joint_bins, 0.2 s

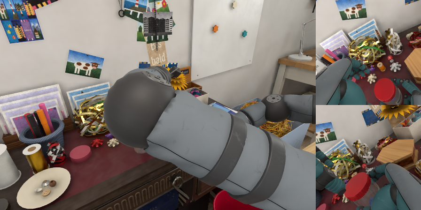R joints 77 -17 -114 57 5 -60 -173, 581 218 46, 58 74 -33, 79 -62 0, 57, tips 15 10 124, 24 82 126, 6 82 125, -10 42 56, -22 42 51. L joints -51 136 47 96 -108 53 -100, 568 234 143, 14 -4 -99, -93 -34 -12, 77, tips 15 -1 125, 21 -92 125, 4 -93 126, -13 -93 121, -28 -94 107. Torso joints 584. Camera 69 434 482, 77 -43 -48, -51 -86 -5

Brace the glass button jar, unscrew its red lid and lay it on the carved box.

128 128 128 128 128 128 128 112 128 128 128 128 128 128 128 128 128 128 128 128 128 128 128 151 86 118 169 95 119 137 202 128 128 128 128 128 128 128 128 128 128 128 128 128 128 128 128
